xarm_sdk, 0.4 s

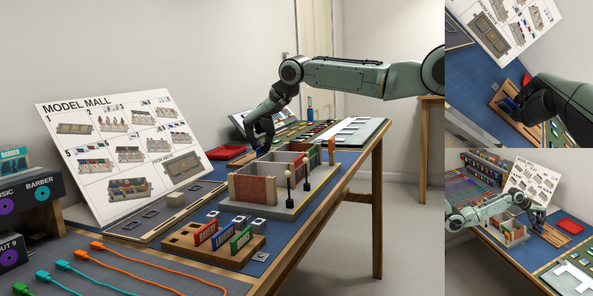R 649 -319 57, -5 -26 -97, 94 -34 4, 0, tips 19 46 149, 31 65 150, 8 66 150, -13 49 72. Base. Camera 523 670 281, 24 -95 -21, -97 -23 -10
arm.set_servo_cartesian([649.4, -319.4, 56.9, 177.4, 15.0, 69.7])
arm.set_gripper_position(1)
arm.move_thumb(19.3, 46.1, 148.8)
arm.move_index(30.6, 64.9, 150.3)
arm.move_middle(7.8, 65.7, 149.7)
arm.move_ring(-13.4, 49.3, 71.7)
base.move(0.0, 0.0, 0.0)

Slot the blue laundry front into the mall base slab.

arm.set_servo_cartesian([647.9, -315.3, 86.3, 177.4, 15.0, 69.7])
arm.set_gripper_position(0)
arm.move_thumb(20.6, 59.5, 144.6)
arm.move_index(29.2, 57.9, 148.2)
arm.move_middle(7.3, 60.6, 147.6)
arm.move_ring(-13.4, 50.4, 68.4)
